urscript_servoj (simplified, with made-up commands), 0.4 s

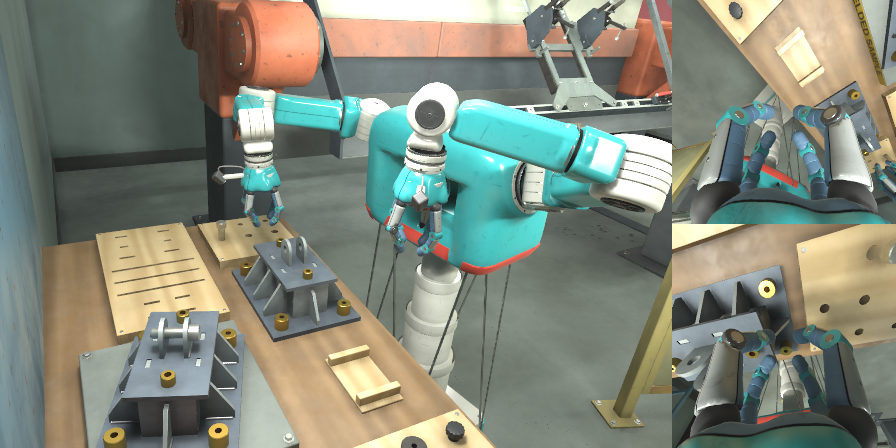R joints 89 48 -68 97 -79 94 45, 456 -148 114, -7 4 -100, -93 -38 5, 32, tips 0 -22 123, 23 0 123, 0 23 123, -23 0 123. L joints 107 74 -77 103 -65 98 52, 429 277 240, 1 -1 -100, 100 -4 1, 32, tips 0 23 123, 23 0 123, 0 -23 123, -23 0 123. Torso joints 401. Base. Camera 992 789 616, -56 -71 -43, -80 59 7
right: servoj([1.5451, 0.8463, -1.1808, 1.6882, -1.3792, 1.6488, 0.7914])
right: rq_move(191)
right: set_thumb([0.000, -0.022, 0.123])
right: set_index([0.023, 0.000, 0.123])
right: set_middle([0.000, 0.023, 0.123])
right: set_ring([-0.023, 0.000, 0.123])
left: servoj([1.8622, 1.2943, -1.3379, 1.8046, -1.1324, 1.7137, 0.9049])
left: rq_move(191)
left: set_thumb([0.000, 0.023, 0.123])
left: set_index([0.023, 0.000, 0.123])
left: set_middle([0.000, -0.023, 0.123])
left: set_ring([-0.023, 0.000, 0.123])
set_torso([0.401])
set_base([0.000, 0.000, 0.0000])

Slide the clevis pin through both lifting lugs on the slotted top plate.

right: servoj([1.4543, 1.0215, -1.1585, 1.6532, -1.3335, 1.6272, 0.8370])
right: set_ring([-0.024, 0.000, 0.123])
left: rq_move(190)
set_base([0.000, 0.000, -0.0004])
